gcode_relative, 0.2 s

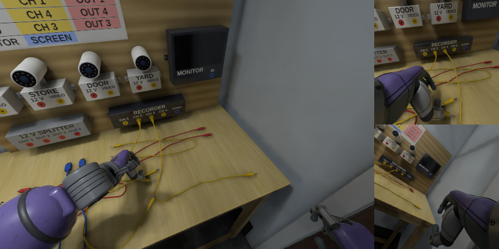R 287 -300 81, 57 5 -82, 82 7 57, 18, tips 17 24 106, 17 70 108, 6 43 75, -10 40 66. L 468 155 43, 21 -40 -89, -89 -46 0, 13, tips 17 -27 106, 17 -67 108, 7 -44 74, -10 -40 66. Base. Head 0 43. Camera 177 0 514, 74 0 -68, 0 -100 0

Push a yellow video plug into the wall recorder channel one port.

T2 G91 G1 X4.2 Y-8.1 Z-19.4 A0.0 B0.0 C2.0 S13.1
